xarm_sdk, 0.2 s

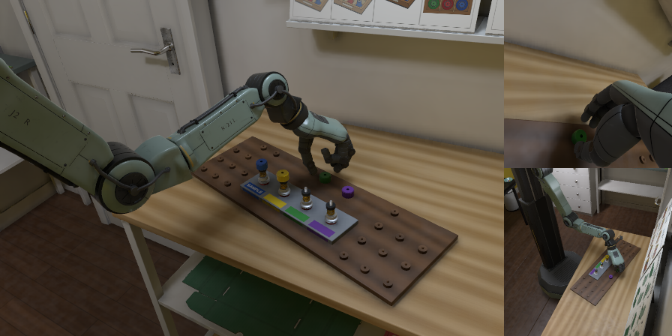R 736 17 856, 0 0 -100, 91 -41 0, 36, tips 19 28 149, 31 84 150, 8 83 150, -14 48 80. Base. Camera 142 -632 1473, 43 70 -57, 80 -58 -12
arm.set_servo_cartesian([736.0, 17.2, 856.4, -179.9, 0.0, 65.8])
arm.set_gripper_position(265)
arm.move_thumb(19.3, 28.5, 148.7)
arm.move_index(30.7, 83.7, 149.9)
arm.move_middle(8.3, 83.3, 150.0)
arm.move_ring(-13.5, 48.5, 79.7)
base.move(0.0, 0.0, 0.0)

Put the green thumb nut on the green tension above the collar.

arm.set_servo_cartesian([735.5, 16.0, 852.3, -180.0, 0.0, 65.8])
arm.move_thumb(19.3, 28.4, 149.1)
arm.move_index(30.8, 83.3, 150.2)
arm.move_ring(-13.5, 48.5, 80.3)
